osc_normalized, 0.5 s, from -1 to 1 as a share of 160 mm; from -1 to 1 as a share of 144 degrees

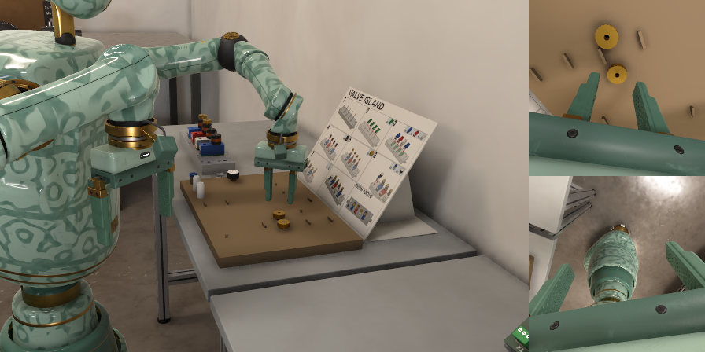R 311 -341 181, 0 0 -100, -50 -86 0, 110. L 510 94 56, 0 0 -100, -97 24 0, 41. Base. Camera 531 -1057 520, -5 94 -34, 100 6 3

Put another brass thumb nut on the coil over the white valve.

[0.000, 0.000, 0.000, 0.000, 0.000, 0.000, -1.00, -0.005, 0.002, -0.209, 0.001, 0.000, 0.119, 0.98, 0.000, 0.000, 0.000]
